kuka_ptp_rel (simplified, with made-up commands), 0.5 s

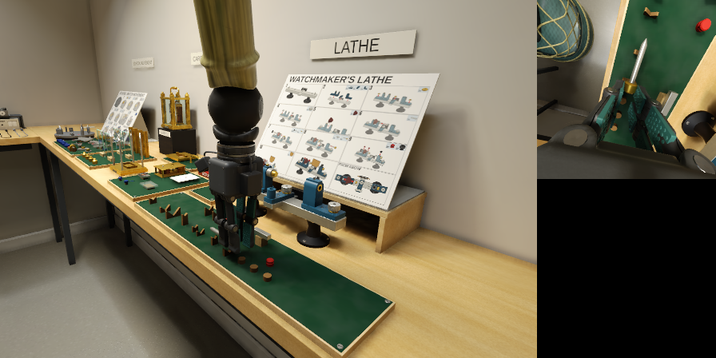R joints 137 4 11 117 -28 -24 126, 651 -151 44, 0 0 -100, 100 -8 0, 19. Torso joints 688. Base. Camera 312 -523 305, 72 63 -29, 67 -74 3

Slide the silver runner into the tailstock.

PTP_REL {A1 1.05, A2 7.49, A3 -0.23, A4 -8.63, A5 -1.27, A6 -11.10, A7 -5.69}
GRIP(0.0)
